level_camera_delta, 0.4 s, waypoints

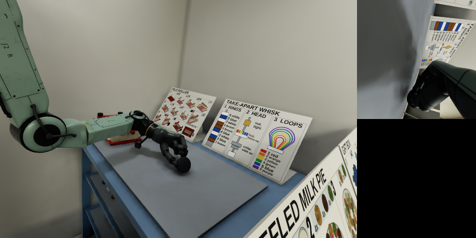R 52 327 615, 45 41 -79, 87 -1 49, 4, tips 20 37 148, 22 67 150, 8 54 76, -14 52 67. Base. Camera 370, 3 25 97, 99 -13 0

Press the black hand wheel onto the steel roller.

R500511500499499500496t501509498i501491497m500499501r500500500 B500500500
